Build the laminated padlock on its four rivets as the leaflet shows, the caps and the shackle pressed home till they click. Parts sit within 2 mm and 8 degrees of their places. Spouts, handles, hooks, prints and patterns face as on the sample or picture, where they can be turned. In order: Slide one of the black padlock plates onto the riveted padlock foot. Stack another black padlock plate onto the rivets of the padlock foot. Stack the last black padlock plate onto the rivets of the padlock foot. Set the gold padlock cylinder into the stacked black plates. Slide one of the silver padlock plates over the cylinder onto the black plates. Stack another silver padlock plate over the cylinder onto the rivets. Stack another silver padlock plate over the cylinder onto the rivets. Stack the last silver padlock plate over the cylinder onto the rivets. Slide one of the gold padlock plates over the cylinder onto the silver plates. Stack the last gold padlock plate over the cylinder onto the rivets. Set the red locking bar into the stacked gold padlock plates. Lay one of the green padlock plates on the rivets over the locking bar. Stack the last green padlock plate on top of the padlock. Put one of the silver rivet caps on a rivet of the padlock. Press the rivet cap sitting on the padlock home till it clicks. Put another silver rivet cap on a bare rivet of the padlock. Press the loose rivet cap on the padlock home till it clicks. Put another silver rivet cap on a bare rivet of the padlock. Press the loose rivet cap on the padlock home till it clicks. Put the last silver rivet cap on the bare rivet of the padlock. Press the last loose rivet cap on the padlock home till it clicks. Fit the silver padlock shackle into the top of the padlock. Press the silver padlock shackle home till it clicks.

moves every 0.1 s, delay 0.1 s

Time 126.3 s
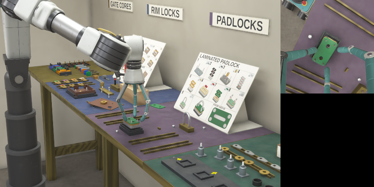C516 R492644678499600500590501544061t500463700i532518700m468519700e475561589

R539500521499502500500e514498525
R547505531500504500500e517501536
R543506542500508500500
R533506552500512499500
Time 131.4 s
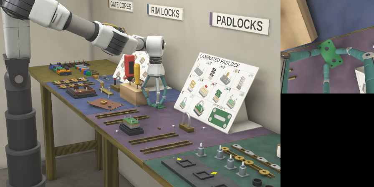C516 R516656761500600501594500466043t500473698i526516699m477511698e472567682

R498491499
R498484498
R496479494500501500500e512493488
R492480481500502500500
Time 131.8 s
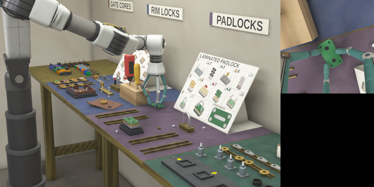C516 R516654761500600501594501466042t500473698i526516699m477511698e473567680

R488484465500503500500
R483488450500504500500
R481489442500504500500
R479490439500504501500
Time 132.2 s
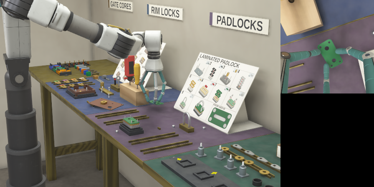C516 R512648749500600501593500462042t500473698i526516699m477511698e480570658

R479490439500504501500
R479491440499505501500e504506435
R479491440499505500500e501502437
R479491440499505500500
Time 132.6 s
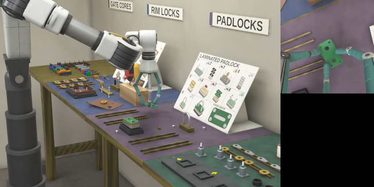C516 R506645727500600501590500457042t500473698i526516699m477511698e482573635

R479491440499504500500
R479491440499504501500
R479491440500504501500
R479491440500505501500
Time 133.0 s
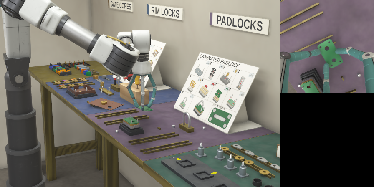C516 R500643709501600501588500453042t500473698i526516699m477511698e480573618

R479491440500505500500e484488438
R481490443499505500500
R482492447499504500500
R485495458
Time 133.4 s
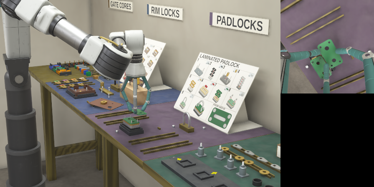C516 R492640685501600501585500447042t500473698i526516699m477511698e473569593

R488499469499502501500
R493500483
hold
hold
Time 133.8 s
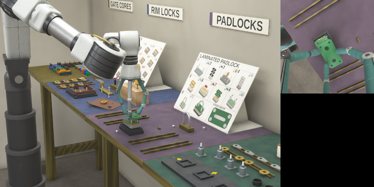C516 R489639675500600501584500445042t500473698i526516699m477511698e469567585

hold
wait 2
R499499501
R500499501
hold
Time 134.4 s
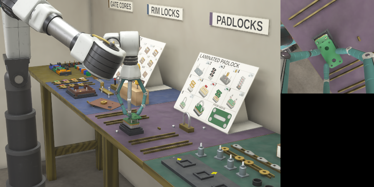C516 R489640675500600501584501445042t500473698i526516699m477511698e469567585

hold
hold
R494499503501500497500
R490500506502499496500
R489501507503499496500
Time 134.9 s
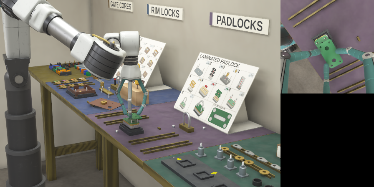C516 R489640675500600501584500445042t500473698i526516699m477511698e469567585

R492501506502500497500
R495503503501500498500
R497505502
R498506501
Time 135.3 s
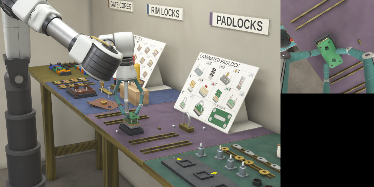C516 R486641677505600503584498446042t500473698i526516699m477511698e468569585

R498506501
R499507500
R499507500
hold
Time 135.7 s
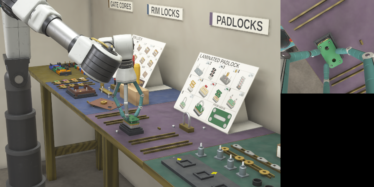C516 R486643677505600503584498446042t500473698i526516699m477511698e467569585

R498501501
hold
hold
hold
R499499501t500501500
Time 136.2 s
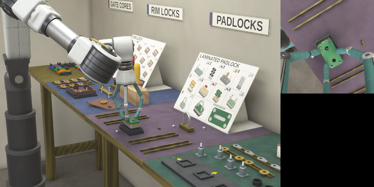C516 R486644677505600503584498446042t500473698i526516699m477510698e467570585

Rt500499500i496497499m500503500
Rt500494501i501500500m495506501
Rt500490501i505503500m491508501
Ri506504500m492506501
Ri504503500
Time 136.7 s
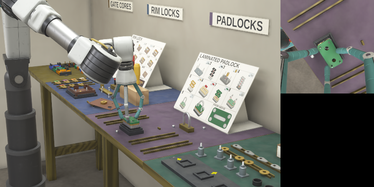C516 R486644677505600503584498446056t500465699i529517699m470517699e467570585

R499497500i502501500
R498490500500498500500
R497483500500495500500t500503500i498498500m502499500
R494483500500488500500t500508500i493496500m507496500
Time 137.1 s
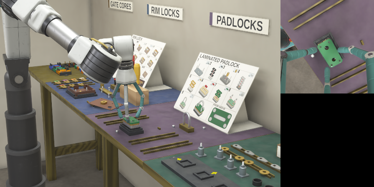C516 R486642677505600504585498448060t500464699i532518699m468519699e467569584

R491489498499481501500t500512500i490494500m510494500
R488495497499473501500t500512500i490494500m510494500e502488493
R486498496498467501500t500505500i491495500m510494500
R484498496498462501500t500504499i495497499m505497499
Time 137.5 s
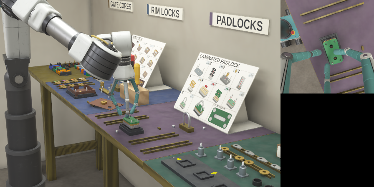C516 R483639676503600504596498474032t500478699i519511699m481511699e468566583

R483499496498460501500t500502500i499500500m501500500
R483500496498461501500t500501500i499499500m501499500
R485502496498464500500t500504499i493496498m507496498
R486505497499468500500t500500501i499500500m500499500
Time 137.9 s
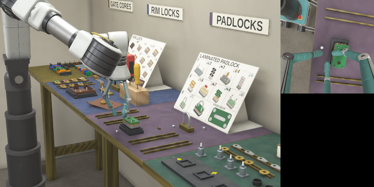C516 R477640674501600502598499520024t500481699i515509699m485509699e469564582

R488510498499474500500t500504499i496498499m504498499
R491516499499482500500t500500501i503501502m498502502
R494520499499489500500i502501501
R497515500
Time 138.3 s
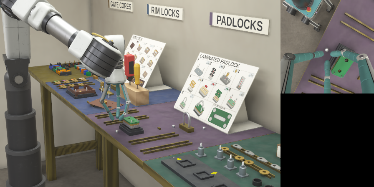C516 R474644673500600501590499543022t500482699i515508699m485509699e468564582

R498507500500498500500m499500500
R499501501500499500500
hold
R499499501
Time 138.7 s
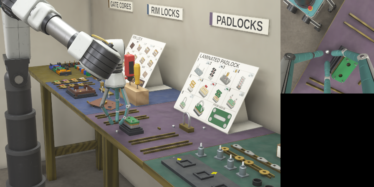C516 R474647673500600501589500546024t500481700i516509699m484509700e468566582

R499500501
R499505501
R498512501e499501500
R498518501499500500500
R498520501
